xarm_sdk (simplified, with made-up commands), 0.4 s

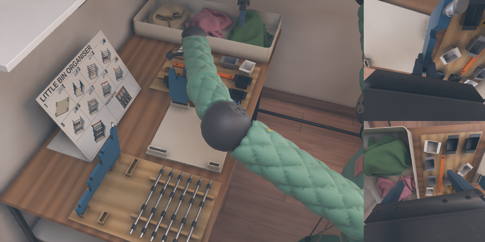R 560 -690 259, 0 0 -100, 0 100 0, 110. L 709 -356 145, 0 1 -100, -13 -99 -1, 10. Camera 554 723 1105, 12 -67 -73, -98 -18 0
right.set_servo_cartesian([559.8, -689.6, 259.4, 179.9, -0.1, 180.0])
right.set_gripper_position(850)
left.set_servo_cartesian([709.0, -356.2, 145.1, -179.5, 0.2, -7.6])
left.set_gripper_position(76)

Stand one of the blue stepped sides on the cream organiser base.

right.set_servo_cartesian([559.9, -689.7, 259.2, 179.9, -0.1, 179.9])
left.set_servo_cartesian([708.3, -358.9, 139.7, -179.9, 0.1, -7.6])
left.set_gripper_position(0)
